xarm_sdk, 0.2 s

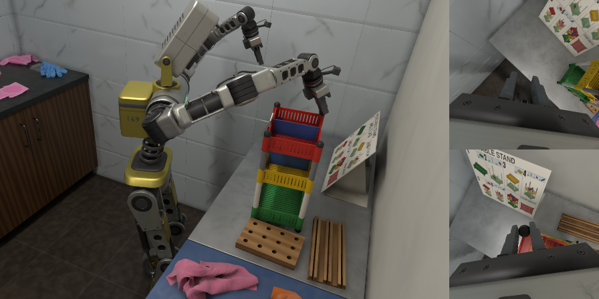R 628 -28 393, 49 15 -86, 29 -96 0, 22. L 407 331 443, 41 8 -91, 18 -98 0, 30. Base. Camera 230 -1266 936, 3 85 -52, 100 1 9
right.set_servo_cartesian([627.6, -28.4, 392.8, -179.9, -30.9, 16.6])
right.set_gripper_position(173)
left.set_servo_cartesian([407.2, 331.1, 443.0, -180.0, -24.9, 10.3])
left.set_gripper_position(229)
base.move(0.0, 0.0, 0.0)

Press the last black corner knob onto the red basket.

right.set_servo_cartesian([627.5, -29.4, 387.4, -180.1, -30.7, 16.6])
right.set_gripper_position(0)
left.set_servo_cartesian([407.1, 330.6, 442.9, -180.0, -24.9, 10.3])
